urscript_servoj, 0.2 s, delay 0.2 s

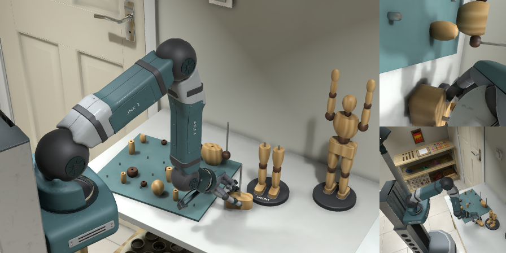R joints -4 62 120 -60 -62, 589 10 31, 56 -50 -66, 66 75 0, 20, tips 15 22 124, 16 70 125, 6 44 71. Torso joints 626. Camera -395 -1052 1194, 51 67 -54, 80 -60 0
servoj([-0.0618, 1.0796, 2.0867, -1.0385, -1.0841])
rq_move(202)
set_thumb([0.015, 0.022, 0.124])
set_index([0.016, 0.070, 0.125])
set_middle([0.006, 0.044, 0.071])
set_torso([0.626])

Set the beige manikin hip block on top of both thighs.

servoj([-0.0534, 1.0159, 2.0639, -0.8328, -0.9258])
rq_move(241)
set_thumb([0.015, 0.033, 0.122])
set_index([0.016, 0.059, 0.124])
set_middle([0.006, 0.044, 0.067])
